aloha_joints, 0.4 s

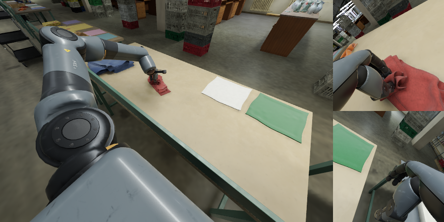R joints 108 108 -102 111 -98 62 -133, 529 -365 1000, 0 0 -100, 94 -33 0, 70, tips 17 4 123, 27 90 125, 6 90 124, -16 90 121. L joints 83 91 -108 80 -110 36 -117, 603 537 830, 7 6 -100, -79 -60 -10, 2, tips 18 -39 121, 24 -57 123, 6 -58 123, -13 -57 121. Torso joints 561. Base. Head 38 50. Camera 111 47 1311, 51 40 -77, 62 -79 0
[1.457, 1.588, -1.877, 1.388, -1.919, 0.637, -2.047, 0.02, 0.018, -0.039, 0.121, 0.024, -0.057, 0.123, 0.006, -0.058, 0.123, -0.013, -0.057, 0.121, 1.878, 1.881, -1.781, 1.929, -1.713, 1.083, -2.324, 0.73, 0.017, 0.004, 0.123, 0.027, 0.090, 0.125, 0.006, 0.090, 0.124, -0.016, 0.090, 0.121, 0.561, 0.000, 0.000, 0.000, 0.665, 0.873]

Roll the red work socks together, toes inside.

[1.444, 1.564, -1.871, 1.332, -1.854, 0.628, -2.112, 0.00, 0.018, -0.041, 0.121, 0.024, -0.056, 0.123, 0.006, -0.056, 0.123, -0.013, -0.054, 0.121, 1.878, 1.880, -1.782, 1.928, -1.712, 1.083, -2.324, 0.73, 0.017, 0.004, 0.123, 0.027, 0.090, 0.124, 0.006, 0.090, 0.124, -0.016, 0.091, 0.121, 0.561, 0.000, 0.000, 0.000, 0.664, 0.873]
